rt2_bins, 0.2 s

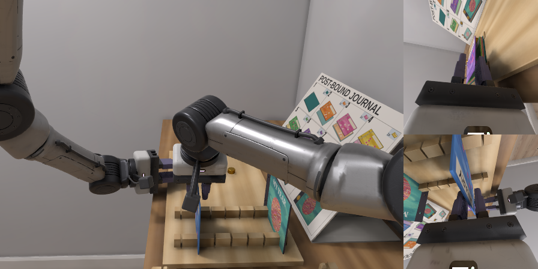R 222 42 105, 36 0 -93, 0 100 0, 18. L 395 84 54, 26 -96 -6, -9 4 -99, 22. Base. Camera -344 84 452, 92 -8 -38, -7 -100 3

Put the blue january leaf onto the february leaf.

0 128 128 127 128 128 128 255 122 131 128 128 128 128 196 128 128 128
